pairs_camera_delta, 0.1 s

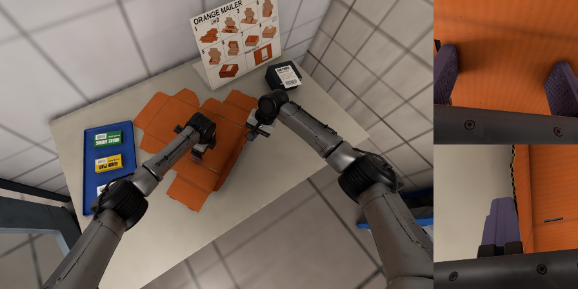R 137 -34 783, -24 56 79, -89 -46 5, 0. L -50 11 830, 0 41 91, 49 -80 36, 94. Base. Head -6 66. Camera 777, 0 -41 -91

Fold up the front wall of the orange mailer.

R: position x=-27 y=-12 z=+5 rotation rx=-4.0 ry=+5.9 rz=-2.7 | L: position x=+0 y=+7 z=+8 rotation rx=-0.2 ry=+0.3 rz=+0.6 | base forward=+0 left=+0 turn_left=+0.0
